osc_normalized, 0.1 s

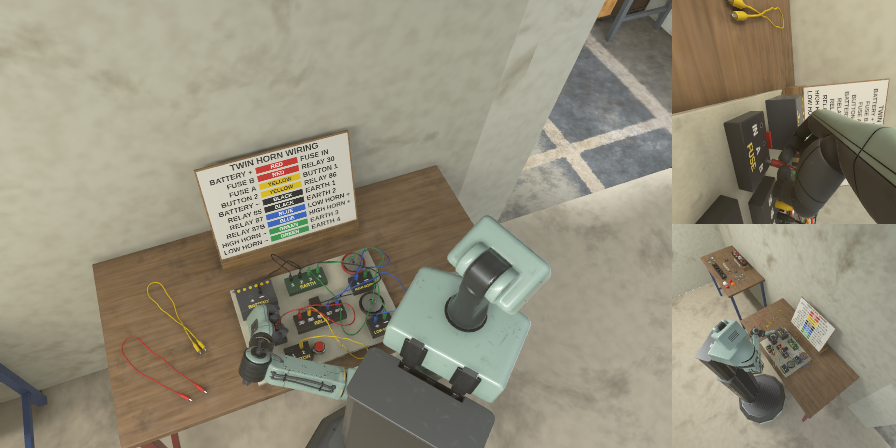R 99 452 65, 66 -26 -70, 39 92 3, 0, tips 21 42 128, 25 65 131, 8 54 75, -14 52 67. Base. Camera -411 11 1574, 49 26 -83, 51 -86 3

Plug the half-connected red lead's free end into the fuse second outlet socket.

[-0.015, 0.003, 0.002, -0.020, -0.046, -0.001, 1.00, 0.002, 0.006, 0.000, 0.000, -0.008, -0.006, 0.000, 0.000, 0.000, 0.000, 0.000, 0.000, 0.000, 0.000, 0.000]
